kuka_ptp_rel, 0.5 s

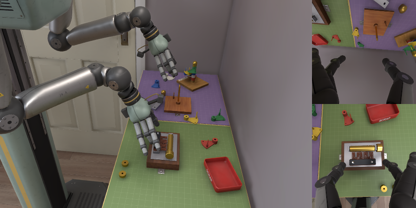R joints -7 7 -52 107 66 -62 72, 413 -45 99, 51 0 -86, 5 -100 3, 92, tips 0 -56 145, 23 103 129, 0 54 147, -23 102 129. L joints -20 3 2 133 -17 -78 -72, 456 225 224, 57 -1 -82, 0 100 -1, 92, tips 0 56 145, 23 -102 129, 0 -54 147, -23 -102 129. Torso joints 924. Base. Camera 465 -706 666, -7 83 -56, 99 10 3

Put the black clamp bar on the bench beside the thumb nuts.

R: PTP_REL {A1 -0.17, A2 -0.71, A3 0.20, A4 -0.46, A5 0.58, A6 0.76, A7 1.10}
R: GRIP(93.1)
L: GRIP(92.8)
